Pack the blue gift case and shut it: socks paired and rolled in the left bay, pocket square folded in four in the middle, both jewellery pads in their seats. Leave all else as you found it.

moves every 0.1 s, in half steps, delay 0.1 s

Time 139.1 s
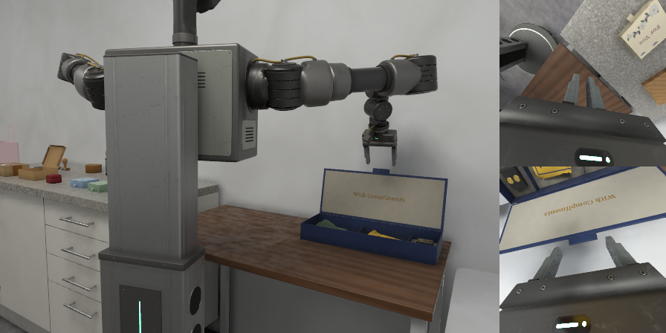C507 R623532587523591535416500554082e613463503 L395540606500600500502500600015e341450590

R507524509502500500500
R509528511
R507526511
R503518506500500498474
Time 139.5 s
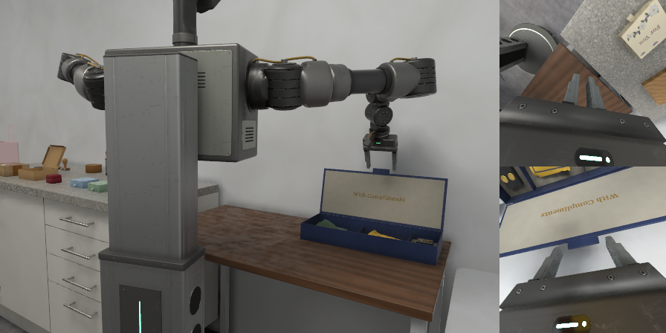C507 R624537589522591536416499554082e613465504 L395540606500600500502500600015e341450590

R503510504
R502506502
hold
R500502500
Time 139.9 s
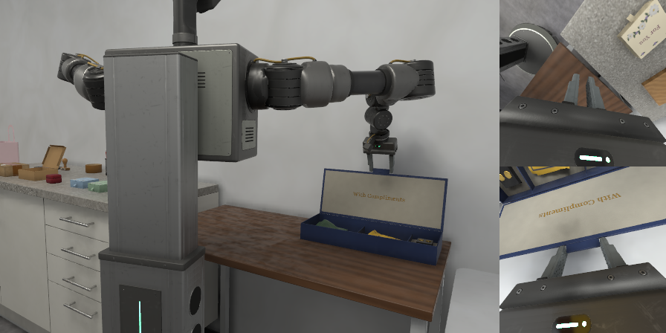C507 R625539590523591536416500554060e613466505 L395540606500600500502500600015e341450590

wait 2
R500502498500500500496
R497500494
R492500485
R483498472
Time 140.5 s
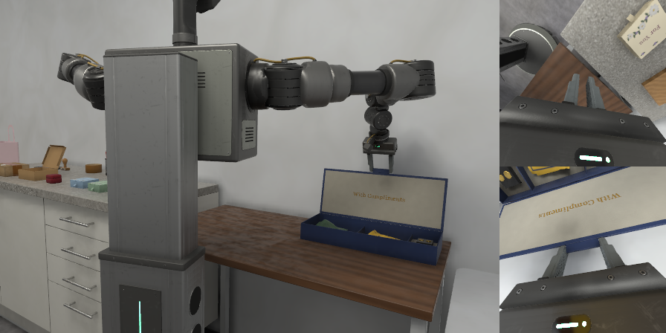C507 R624539589523590536416500554060e613466505 L395540606500600500502500600015e341450590

R471498454498498502500
R461500439
R453508424
R448516417e510506439
